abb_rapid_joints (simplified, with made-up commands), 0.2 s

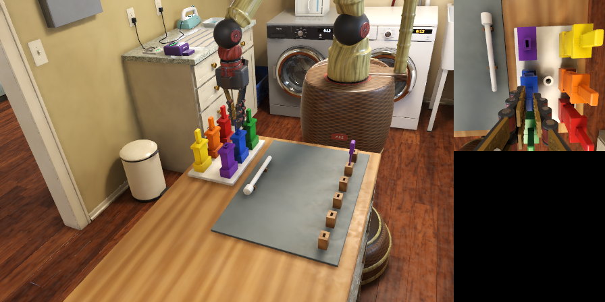R joints 32 12 30 90 0 48 -27, 507 -298 164, 0 1 -100, -9 -100 -1, 11. Torso joints 264. Base. Camera 1490 108 708, -77 -36 -53, -36 93 -10
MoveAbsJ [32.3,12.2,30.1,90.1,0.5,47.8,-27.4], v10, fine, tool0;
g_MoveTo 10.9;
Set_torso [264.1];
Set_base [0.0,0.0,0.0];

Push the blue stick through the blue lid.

MoveAbsJ [32.2,12.8,31.2,90.5,0.5,45.6,-27.4], v80, fine, tool0;
g_MoveTo 0.1;
Set_base [0.0,0.2,0.0];
